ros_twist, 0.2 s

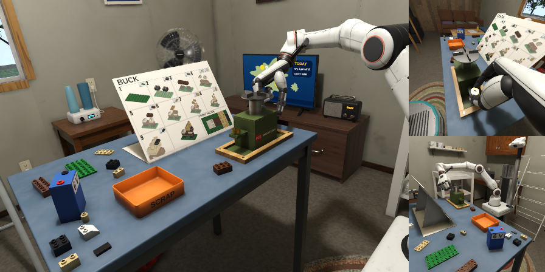R 603 -110 98, -38 31 -87, 62 78 0, 10, tips 21 44 177, 22 87 178, 10 64 89, -14 61 79, -31 60 72. Base. Camera 57 679 398, 71 -60 -37, -67 -74 -9

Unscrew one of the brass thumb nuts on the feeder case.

twist: {linear: {x: 0.001, y: -0.006, z: 0.003}, angular: {x: 0.00, y: -0.01, z: -0.55}}
gripper: {position: 0.009}
thumb: {thumb_x: 0.005, thumb_y: -0.065, thumb_z: 0.015}
index: {index_x: -0.010, index_y: 0.066, index_z: 0.015}
middle: {middle_x: 0.000, middle_y: 0.000, middle_z: 0.000}
ring: {ring_x: 0.000, ring_y: 0.000, ring_z: 0.000}
little: {little_x: 0.000, little_y: 0.000, little_z: 0.000}
cmd_vel: {linear: {x: 0.000, y: 0.000}, angular: {z: 0.00}}
